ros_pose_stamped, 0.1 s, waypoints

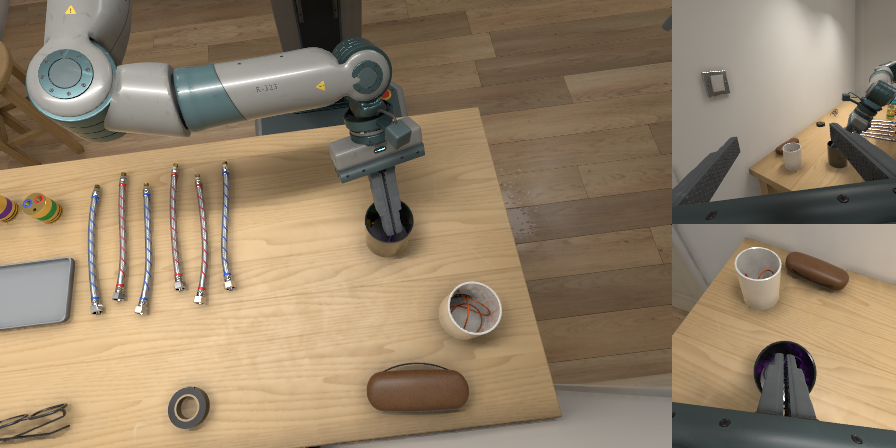R 623 77 83, 56 13 -82, 22 -98 0, 3. L 536 481 316, 63 -77 -7, -77 -64 2, 128. Camera 853 -1 751, -34 -2 -94, 11 99 -6
right_pose: {position: {x: 0.6234, y: 0.0769, z: 0.0832}, orientation: {x: -0.948, y: -0.106, z: -0.297, w: 0.034}}
right_gripper: {position: 0.0034}
left_pose: {position: {x: 0.5361, y: 0.4811, z: 0.3161}, orientation: {x: 0.665, y: -0.305, z: 0.613, w: 0.298}}
left_gripper: {position: 0.1280}

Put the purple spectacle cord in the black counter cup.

right_pose: {position: {x: 0.6239, y: 0.0767, z: 0.0773}, orientation: {x: -0.948, y: -0.107, z: -0.296, w: 0.034}}
right_gripper: {position: 0.0062}
left_pose: {position: {x: 0.5362, y: 0.4809, z: 0.3167}, orientation: {x: 0.664, y: -0.306, z: 0.614, w: 0.298}}
